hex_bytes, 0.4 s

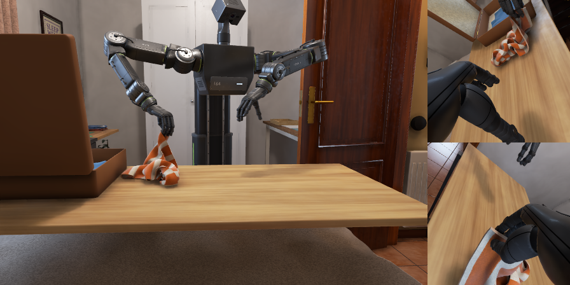R -185 140 1139, 11 99 -4, 94 -12 -33, 0, tips 15 41 100, 18 53 106, 2 50 106, -10 43 103, -23 45 92. L 136 79 1113, 0 100 1, 89 0 46, 81, tips 13 10 103, 17 -85 105, 3 -90 105, -11 -91 102, -23 -86 87. Base. Camera 1090, 0 15 99, 100 0 0

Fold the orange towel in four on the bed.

7439245947387AF8D7FFF800800800800800800800800800800800800800800800800800800800800800000800800800800800800800800800800800800800800800800800800
